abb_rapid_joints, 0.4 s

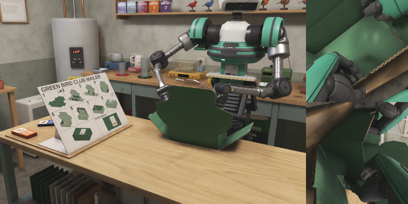R joints 46 44 -72 85 -90 21 87, 547 -107 41, 68 7 -73, -8 100 1, 0, tips 16 42 123, 22 53 125, 5 55 124, -12 55 121, -28 55 109. L joints 25 15 -42 92 23 -83 44, 427 27 20, -38 -14 -91, -93 3 38, 17, tips 15 -28 124, 21 -60 125, 4 -60 123, -12 -58 121, -27 -61 109. Torso joints 360. Base. Camera 1620 444 522, -82 -51 -28, -53 85 0
T_ROB_R: MoveAbsJ [45.9,44.0,-72.1,84.6,-90.4,20.6,87.4], vmax, fine, tool0;
T_ROB_R: g_MoveTo 0.0;
T_ROB_R: Set_thumb [16.0,41.7,123.3];
T_ROB_R: Set_index [22.2,53.2,125.2];
T_ROB_R: Set_middle [4.9,54.5,124.4];
T_ROB_R: Set_ring [-12.3,55.3,121.2];
T_ROB_R: Set_little [-27.6,54.6,108.8];
T_ROB_L: MoveAbsJ [24.8,15.5,-42.1,92.1,22.7,-83.1,44.2], vmax, fine, tool0;
T_ROB_L: g_MoveTo 16.6;
T_ROB_L: Set_thumb [14.8,-28.4,124.4];
T_ROB_L: Set_index [20.5,-59.5,124.6];
T_ROB_L: Set_middle [4.4,-60.4,122.5];
T_ROB_L: Set_ring [-12.2,-58.5,121.1];
T_ROB_L: Set_little [-27.5,-60.7,109.4];
Set_torso [360.3];
Set_base [0.0,0.0,0.0];

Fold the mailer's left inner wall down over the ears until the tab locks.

T_ROB_R: MoveAbsJ [36.7,43.2,-66.7,84.7,-82.8,10.5,66.4], vmax, fine, tool0;
T_ROB_R: Set_thumb [20.1,71.2,107.9];
T_ROB_R: Set_index [19.0,34.1,116.1];
T_ROB_R: Set_middle [4.9,46.7,120.3];
T_ROB_R: Set_ring [-12.0,52.4,119.9];
T_ROB_R: Set_little [-27.5,53.4,108.2];
T_ROB_L: MoveAbsJ [24.6,15.3,-42.2,90.7,23.2,-82.7,43.9], vmax, fine, tool0;
T_ROB_L: g_MoveTo 19.7;
T_ROB_L: Set_thumb [15.1,-29.0,125.1];
T_ROB_L: Set_index [20.7,-63.2,125.3];
T_ROB_L: Set_middle [4.0,-65.0,125.0];
T_ROB_L: Set_ring [-12.2,-58.9,121.3];
T_ROB_L: Set_little [-27.4,-60.6,109.4];
Set_base [-0.1,0.0,0.0];
